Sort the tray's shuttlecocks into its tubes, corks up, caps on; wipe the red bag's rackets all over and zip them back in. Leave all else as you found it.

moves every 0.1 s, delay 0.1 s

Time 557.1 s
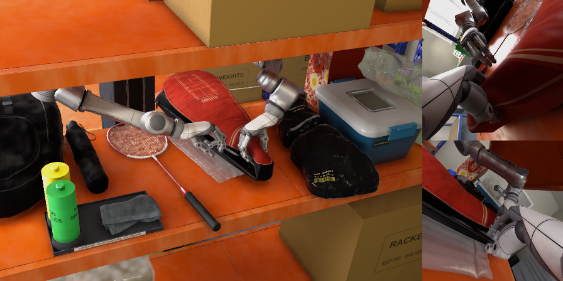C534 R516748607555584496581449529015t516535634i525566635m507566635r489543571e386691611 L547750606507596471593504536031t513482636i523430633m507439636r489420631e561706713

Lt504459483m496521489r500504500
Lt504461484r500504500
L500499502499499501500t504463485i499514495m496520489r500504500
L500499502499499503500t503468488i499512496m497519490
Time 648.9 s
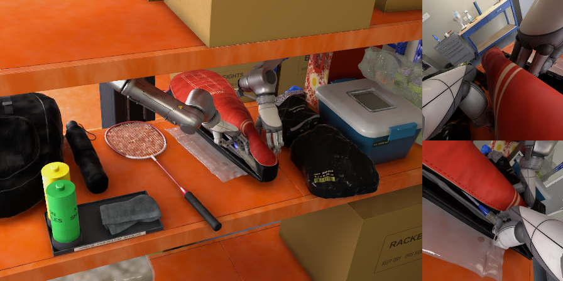C534 R524756614503599485589505546034t528583593i526629627m506637631r488629626e423671608 L558756629493600498462499593082t510499634i523401635m506401635r489407632e582696738

Ri500507495m501501498
Ri500507495m501497500
Ri500507495m501494501
Ri501504497m501491503
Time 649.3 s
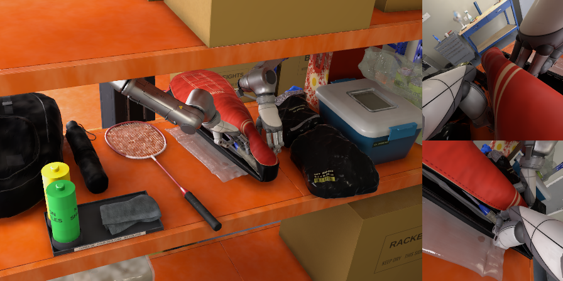C534 R524756614502599485589505546036t528583593i525632625m506638630r488630626e423671608 L558757629493600498462499592082t510499634i523401635m506401635r489407632e582696738

Ri501501499m501489504
Ri500499500m501488506
Rm500488506
Rm500490506
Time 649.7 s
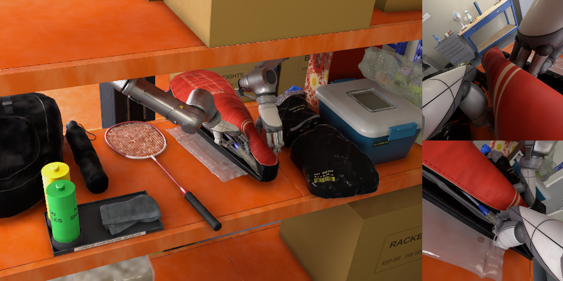C534 R524756614502599485589505546033t528583593i526630626m507634631r488629626e424671608 L558756629493600498462500592082t510499634i523401635m506401635r489407632e582696738

hold
R503502503m500491504
R505501504m499492503
R507502505m499495501
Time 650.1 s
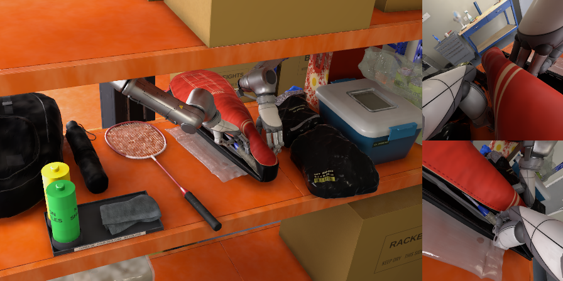C534 R525756614503599485589505546032t528583593i525629627m507633634r487628627e424671608 L558756629493600498462499592082t510499634i523401635m506401635r489407632e582696738

R508503505m499500498
R509504506m499505495
R509505506m499509493
R508506506m499514492
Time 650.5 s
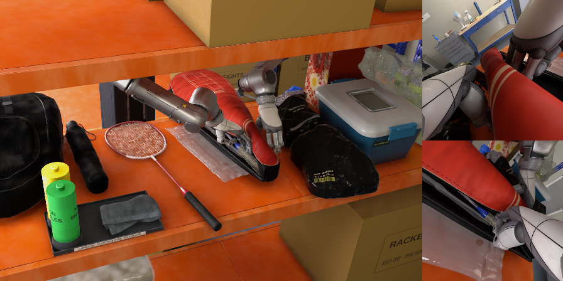C534 R527756615502599485589505546029t528583593i525629627m506629633r487627627e426671608 L558757629493600498462499592082t510499634i522401635m506401635r489407632e582696738

R507508505m500517492
R505510505i501507495m501513495
R504510505i502507495m502509497
R503508504i502507495m503505499
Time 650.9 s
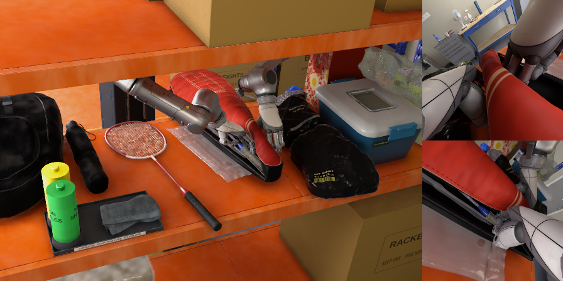C534 R529758616503599485589505546034t528583593i525631626m505634630r487630626e428672608 L558757629493600498461499592082t510500634i521402636m506401635r489407632e583696738

R503507504i502507495m504502501
Ri500504498m504499503
Ri499500500m504498503
Ri499497502m504496503
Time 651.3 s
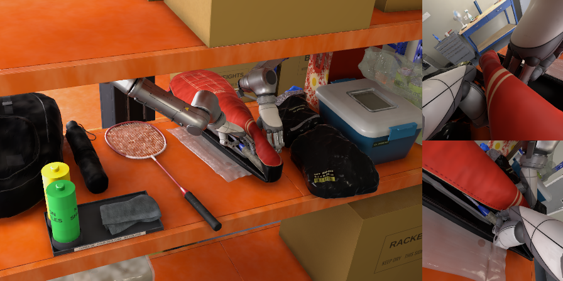C534 R529758616504599485589503545036t528583593i527635624m507636632r487629626e428673608 L558757629493600498461499592082t510500634i521402636m506401635r489407632e582696738

Ri499497501m504494502
Rm503495501
Rm503499499
Rm502499498
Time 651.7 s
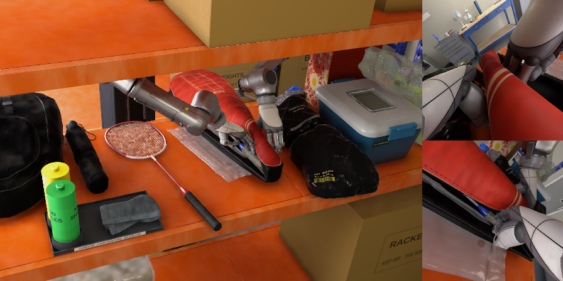C534 R529758616504599485589503545032t528583593i526628627m507635632r488628627e428673608 L558757629493600498461499592082t510500634i521402635m506401635r489407632e582696738

R501506503
R499505501i500502500m502498499
R496503499i500498502m501499501
R494502497i500498502m500498503
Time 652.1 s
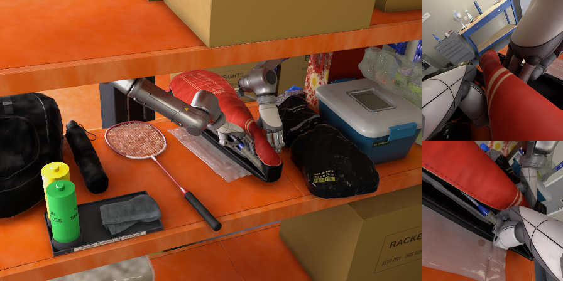C534 R528758616504599485589503546034t528583593i526631626m507635630r488630626e427673608 L558757629493600498462499592082t510500634i521402635m506401635r489407632e583696738

R493502496i500498501m500496504
R493502495i501504498m499494505
R493502495i501507495m499490506
R493502494i501504497m498485506
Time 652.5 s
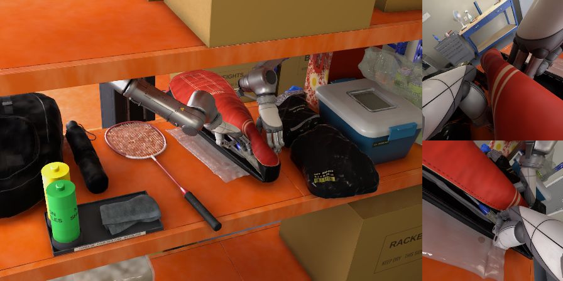C534 R525757614503599485588504546036t528583593i526631626m507639631r488630626e424672608 L558757629493600498462499592081t510499634i522401635m506401635r489407632e582696738

R492502494i499500500m498486506
R492502493i499499501m497487505
R493503493
R496503495i500499500m497489504
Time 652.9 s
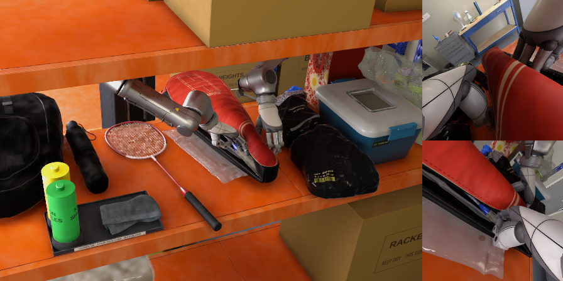C534 R522756611503599485588505547036t528583593i525631626m507639631r488630626e421672607 L558756629493600498462500592081t511498634i523400635m506401635r489407632e582696738

hold
hold
Rm497488505
Rt499499510m497487505
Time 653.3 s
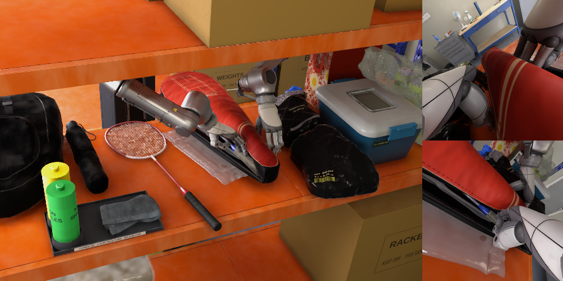C534 R521756611503599485588505547035t528583593i525629626m506639630r487630626e420672607 L558756629493600498462500592081t511498634i523400635m506401635r489407632e582696737

Rt499500510m497486505
Rt499500509m498485506
Rt500501505m498484506
Rt500500503m498483506
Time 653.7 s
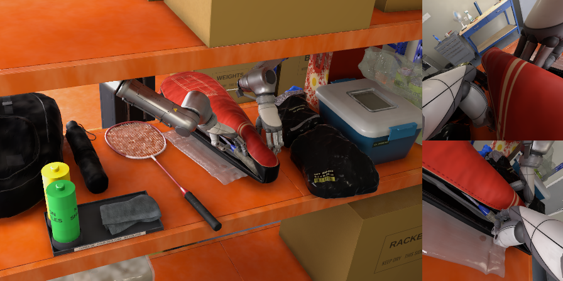C534 R521756611503599485588505547034t527583604i525629626m506637631r487630626e420672607 L558756629493600498462500592081t511498634i523400635m506401635r489407632e582696737

Rt500500502m498482506
Rm498482506
Rt500500501m499481507
Rm499481507
hold
Rm499481506
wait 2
R500507500502500499500m499482506
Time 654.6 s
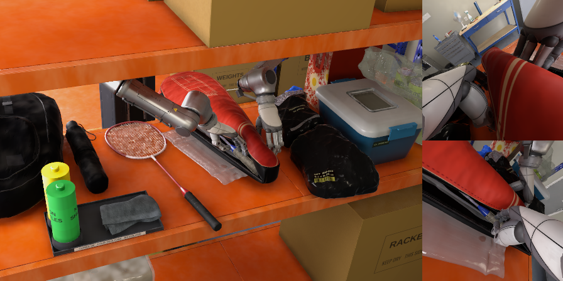C534 R521756611503599485588504547033t526583607i526629627m506634632r487629626e420672607 L558756629493600498462500592081t511498634i523400635m506401635r489407632e582696738

R500510500506499493500
R499511499508498489500m500484505
R499510500508498488500m500488504
R501510501509499487500m501492503
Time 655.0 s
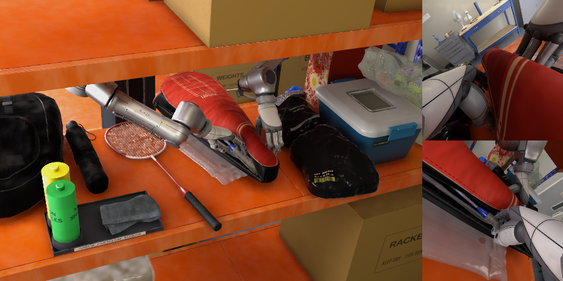C534 R522758611519598495586486550030t526583607i526628627m506630633r487628626e413683606 L558756628493600497462500592081t511498634i523400635m506401635r489407632e582696738

R503508502509499486500m501497502
R504507503507500488500m501502500
R505505505505501491500t500499498m501508497
R508503507t499495501m501512494
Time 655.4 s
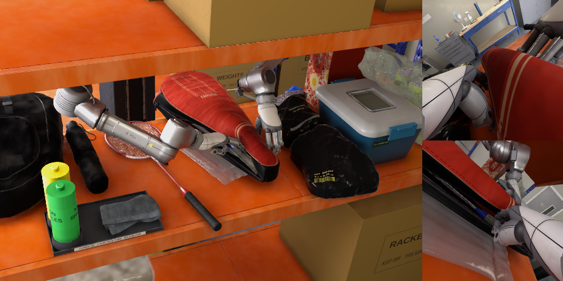C534 R523761611538592507580463547028t527585604i526629627m507629635r487628627e404702608 L558756629494600497462500592081t511499634i523400635m506401635r489407632e582696738

R511501509500500499500t498491504m500514492
R512499509t498490505m499512493
R511499509t498491504m499508495
R508500507t499494502m500503498
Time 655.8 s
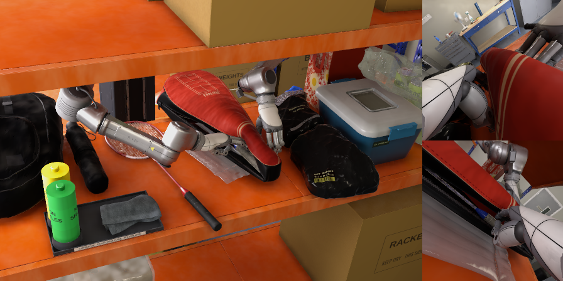C534 R526761613541591508579460546035t527581601i525630626m507634632r487629626e404706608 L558756629494600497462501592081t510499634i522401635m506401635r489407632e583696738

Rt500498500m500501499
Rt501503499
Rt501506499
Rt501508500
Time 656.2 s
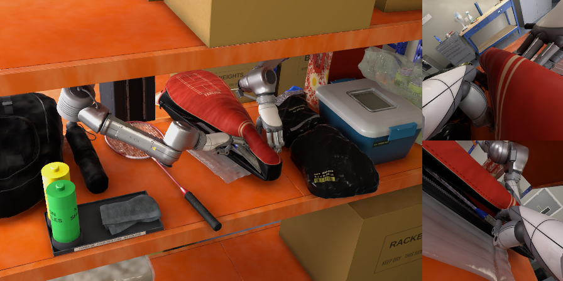C534 R527762613541591508579460546032t527582596i526629626m507630634r487629626e405706608 L558756629494600497462501592082t510499634i521401635m506401635r489407632e583696738

Rt501507503
Rt500503508m499507497
Rt498496512m499510495
Rt497488515
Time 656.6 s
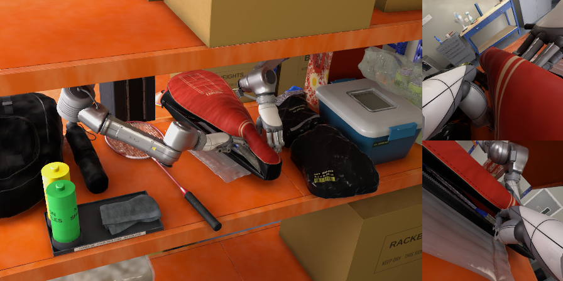C534 R527762614542591508579460546024t528590599i526629626m507631633r487629626e405707608 L558756629494600497462501592081t510499634i521401635m506401635r489407632e583696738

Rt496483514m500505497
Rt497487508m500503499
R503500504t497486507m500503499
Rt497487506
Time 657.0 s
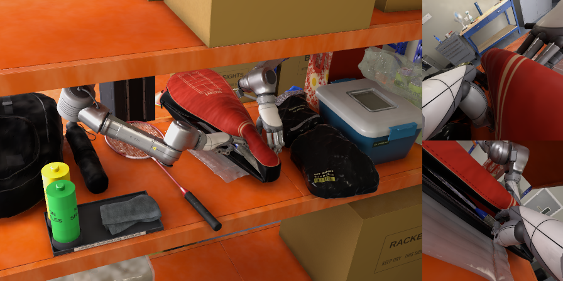C534 R527761614541591508579460546032t526582605i526629627m507631634r487627627e405706608 L558757629494600497462500592081t510499634i521401635m506401635r489407632e583696738

Rt497488505
Rt499492502
Rt500499497
Rt502506491
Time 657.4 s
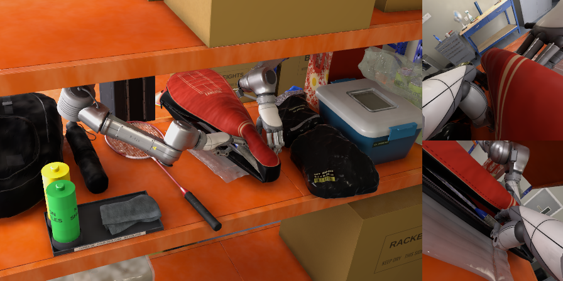C534 R527761614541591508579460546037t526577602i526628627m507630634r487627627e405706608 L558757629494600498461500592081t510499634i521401635m506401635r489407632e583696738

Rt503511488
Rt503513487m499506496
Rt503511491m498509494
Rt501506500m497510493
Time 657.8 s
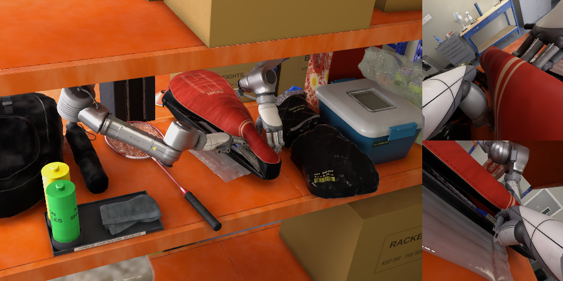C534 R527762614542591508579460547026t529589588i526630626m507631633r487629626e405707608 L558756629494600497462501592081t510499634i522401635m506401635r489407632e583696738

Rt499497511m496512492
Rt496487520m497510494
Rt495482522m499504499
Rt496483517m500501500
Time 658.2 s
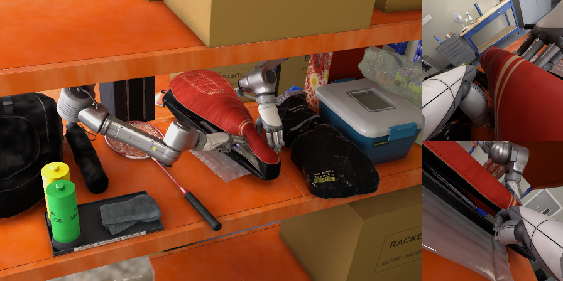C534 R527762614542590508579460547029t528587597i526630626m506635631r486630625e405707608 L558756629494600497462501592081t511499634i522401635m506401635r489407632e583696738

Rt496485511m501501500
Rt497487506i500501500
Rt498490504m500504499
Rt500499498
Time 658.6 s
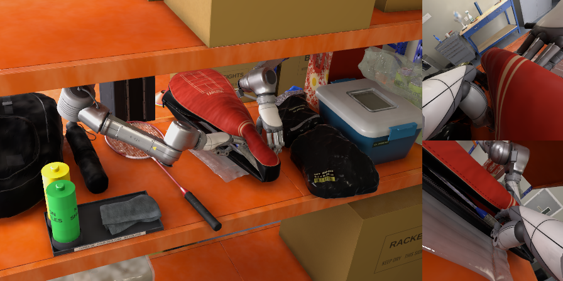C534 R527761614541591508579460546037t526577602i526630626m507630634r487627627e405706608 L558757629494600498462500592081t511499634i521401635m506401635r489407632e583696738

Rt502506495m500505498
Rt503513492m499509496
Rt503516492m498512493
Rt503515495m497513492
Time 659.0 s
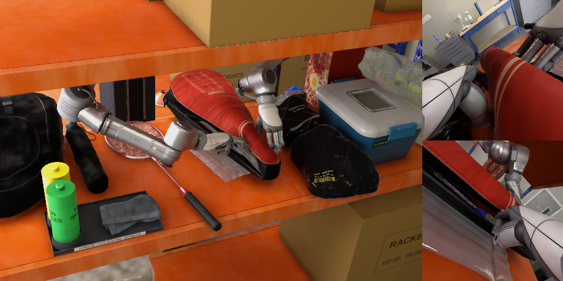C534 R527762614542591508579460547030t528585594i526631626m507632634r487628626e405707608 L558756629494600497462501592081t511499634i522401635m506401635r489407632e583696738

Rt501507503
Rt498495515m499504498
Rt495480523m499500500
hold
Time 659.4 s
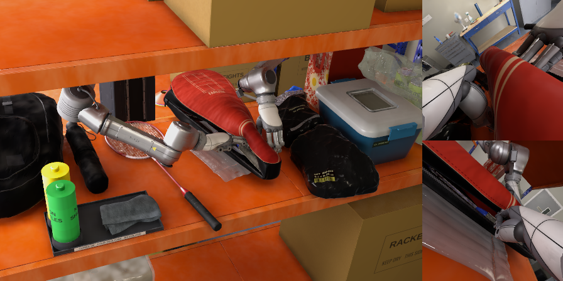C534 R527762614542590508579460547023t529593599i526631626m507634632r487630626e405707608 L558756629494600497462501592081t511499634i522401635m506401635r489407632e583696738

Rt497485510m500502499
Rt497486507
Rt497486506
Rt497486506m499507497
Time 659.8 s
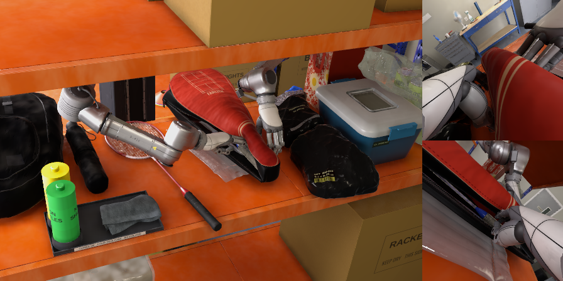C534 R527761614541591508579460546033t526581606i526630626m507629634r487626628e405706608 L558756629494600498462500592081t511498634i521401635m506401635r489407632e583696738

Rt498491503m499511494
Rt500498498m498515492
Rt502506493m499509496
Rt503511490m499504498
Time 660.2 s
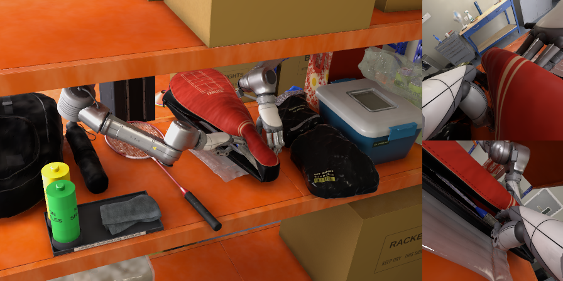C534 R527761614541591508579460547038t526578601i526631626m507633633r487628627e405706608 L558756629494600498462500592081t511499634i521401635m506401635r489407632e582696738

Rt503514489m499502499
Rt502512494m499502499
Rt501506503m498505498
Rt498496513m497507496
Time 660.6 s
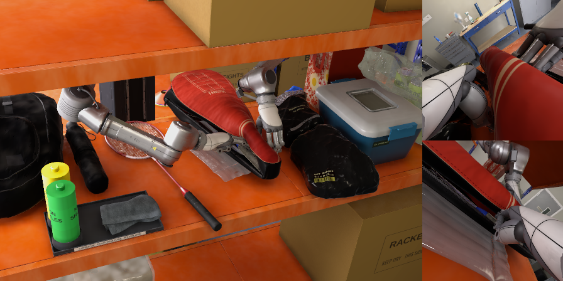C534 R527762614542591508579460547023t529593591i526631626m507632633r487629626e405707608 L558756629494600497462501592081t511498634i522401635m506401635r489407632e583696738

Rt495484521m496509494
Rt495479521
Rm499505498
Rt496484510m500503499
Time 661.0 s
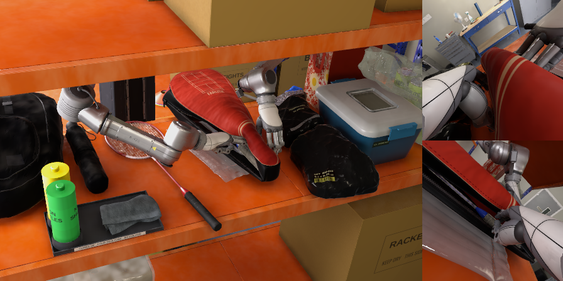C534 R527761614542591508579460547032t527583606i526631626m506632632r487628626e405707608 L558756629494600497462500592081t511498634i522401635m506401635r489407632e583696738

Rt497486506
Rt498488505m500504498
Rt499495501m500506497
Rt501503495m499510495
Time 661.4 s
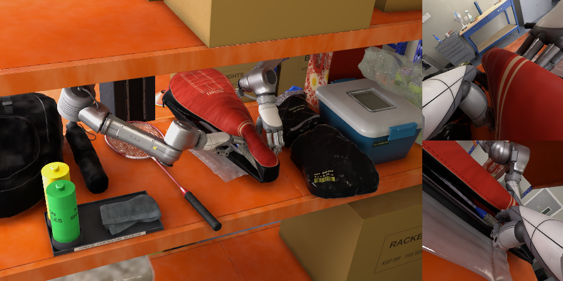C534 R527761614541591508579460546038t525576605i526630626m507630634r487626627e405706608 L558756629494600498462500592081t511498634i522401635m506401635r489407632e582696738

Rt502509490m499514493
Rt503512488m497516492
Rt503512490m498509495
Rt502508497m499502498
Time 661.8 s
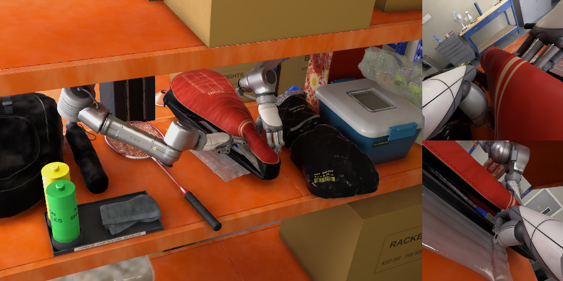C534 R527762614541591508579460547030t529588592i526631626m507636632r487630625e405706608 L558756629494600497462500592081t511498634i522401635m506401635r489407632e583696738

Rt499501509m499499500
Rt497490519
Rt494478526
Rt494477522m499504498
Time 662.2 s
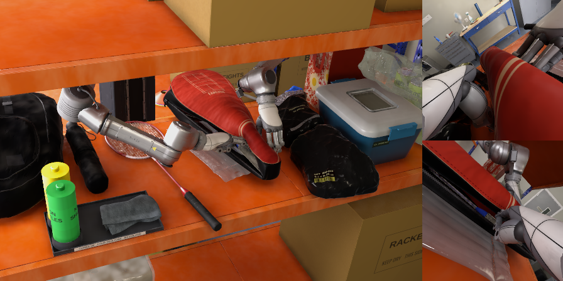C534 R527762614542590508579460547025t528589600i526631626m507631634r487628627e405707608 L558756629494600497462501592081t511498634i522401635m506401635r489407632e583696738

Rt495479516
Rt496483510m499505498
Rt498489504m499506497
Rt499495500m499510494
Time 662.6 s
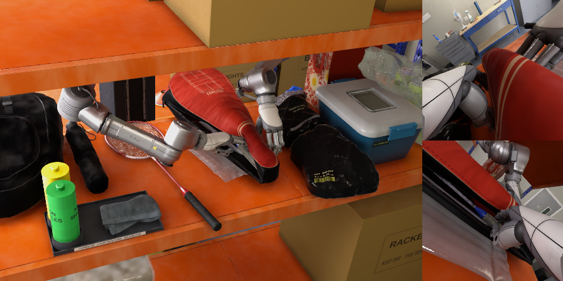C534 R527761614541591508579460546038t525576610i526630627m507630634r487626628e405706608 L558756629494600498462500592081t511498634i522401635m506401635r489407632e582696738

Rt500499499m498513493
Rm497514492
Rm498510495
Rt499496504m499504498
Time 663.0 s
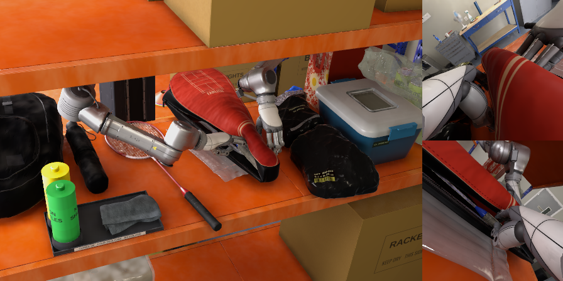C534 R527761614541591508579460547037t526579604i526631626m507633633r488628627e406706608 L558756629494600498462500592081t511498634i522401635m506401635r489407632e582696738

Rm499502499
Rt503510488i502511492m498517491r497513492
Rt505517477m497519490r495517489
Rt506519473i502511492m497518489r496517489
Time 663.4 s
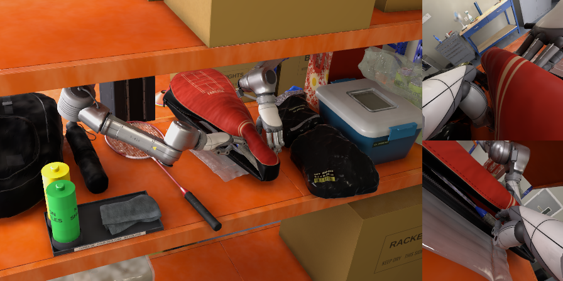C534 R527762614541591508579460547036t528585596i526636623m507637631r487632624e405706608 L558756629494600497462500592081t511499634i522401635m506401635r489407632e583696738

Rt505515474i501510492m498517488r496513491
Rt503509485m499514489r497509493
Rt501503499
Rt498494513m500508494
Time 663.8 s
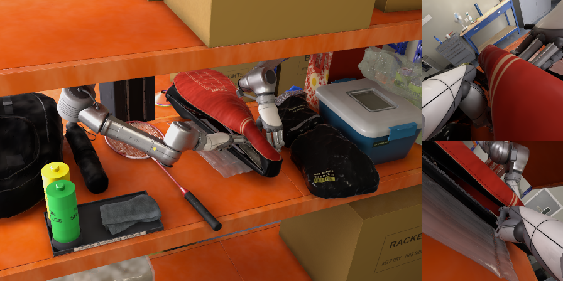C534 R527762614542590508579459546036t532599579i528650610m505653621r484646615e405707608 L558756629494600497462501593081t511498634i522402635m506401635r489407632e583696738

Rt497490517
Rt496489517i501498501
Rt495483522
Rt495480523i500501498
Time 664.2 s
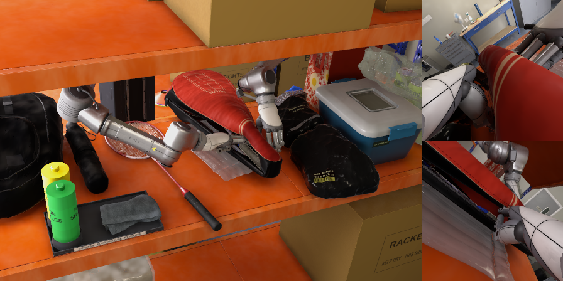C534 R527762614542590508579459546042t529592591i528647614m505655621r484646615e405707608 L558756629494600496462501593081t511498634i522402635m506401635r489407632e583696738

Rt495480522i500504496
Rt496485517
Rt498493511
Rt500501505
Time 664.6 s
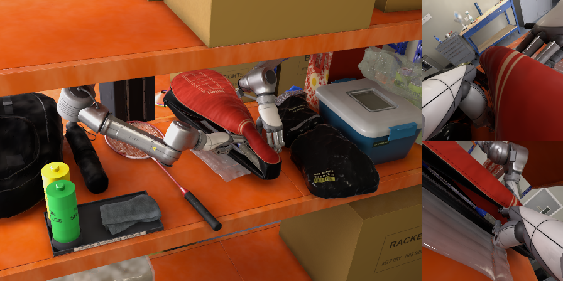C534 R527761614541591509579460546051t527583602i528647613m504653622r484644617e405707608 L558757629494600497462500592081t511499634i521402635m506401635r489407632e583696738

R504501504497499503500t501508498
R507501506494499508500t502510493
R509500508491500512500t502508490m500506494
R507499507489500516500t501501494
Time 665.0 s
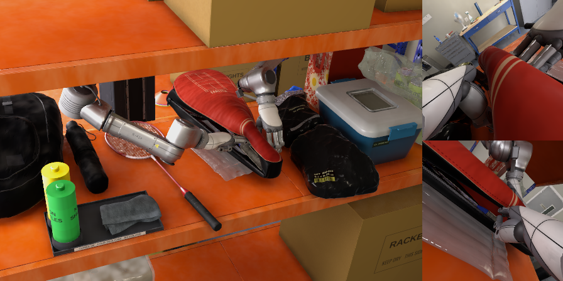C534 R528762614535593505581466548039t530596592i528648613m505654622r484645616e408703608 L558756629494600497462501592081t511499634i521402635m506401635r489407632e583696738

R504499505488500517500t498492505
R502499503489499516500t497488509
R502499502491499514500t497488508
Rt497488507
